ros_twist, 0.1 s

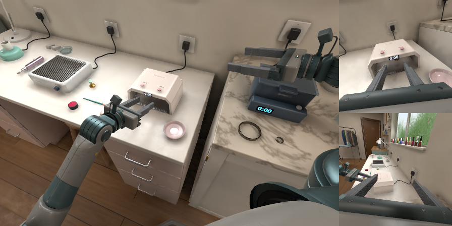R 500 -444 279, 86 45 -25, 45 -89 -5, 128. L 630 -130 70, 57 -72 -40, -78 -62 0, 60. Camera 137 -21 592, 59 -27 -76, -40 -91 1

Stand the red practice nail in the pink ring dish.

right_twist: {linear: {x: 0.000, y: 0.000, z: 0.000}, angular: {x: 0.00, y: 0.00, z: 0.00}}
right_gripper: {position: 0.128}
left_twist: {linear: {x: 0.027, y: -0.066, z: -0.023}, angular: {x: -0.19, y: -0.18, z: 0.19}}
left_gripper: {position: 0.060}
